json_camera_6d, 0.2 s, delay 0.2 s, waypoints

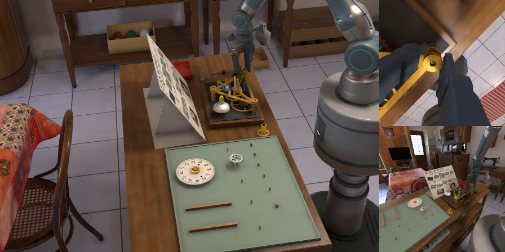R 239 -238 2162, 13 75 65, 84 -43 32, 31. Base. Camera 1242, -5 -79 -61
{"arm": {"position": [0.239, -0.238, 2.162], "rotation": [-0.521, -0.503, 0.690, 0.843, -0.429, 0.324], "gripper": 0.031}, "base": [0.000, 0.000, 0.000]}

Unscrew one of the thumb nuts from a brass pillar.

{"arm": {"position": [0.244, -0.239, 2.155], "rotation": [-0.080, -0.606, 0.792, 0.986, -0.167, -0.028], "gripper": 0.031}, "base": [0.000, 0.001, 0.000]}
